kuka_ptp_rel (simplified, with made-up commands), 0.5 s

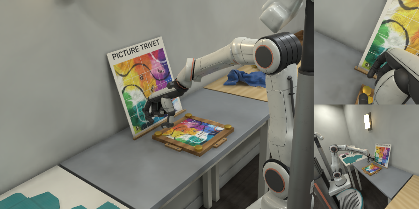R joints 8 5 110 28 43 -49, 637 42 891, -2 25 -97, 99 16 2, 27, tips 24 32 156, 24 100 157, 9 61 97, -14 57 86, -32 58 77. Torso joints 334. Base. Camera -380 777 1528, 74 -54 -40, -62 -78 -8

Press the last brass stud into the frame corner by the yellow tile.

PTP_REL {A1 -4.26, A2 -9.81, A3 3.12, A4 -8.27, A5 3.87, A6 10.11}
GRIP(29.1)
SET_middle({middle_x 0.0, middle_y 0.9, middle_z 4.5})
SET_ring({ring_x 0.4, ring_y -0.7, ring_z 4.0})
SET_little({little_x 1.0, little_y -0.9, little_z 3.3})
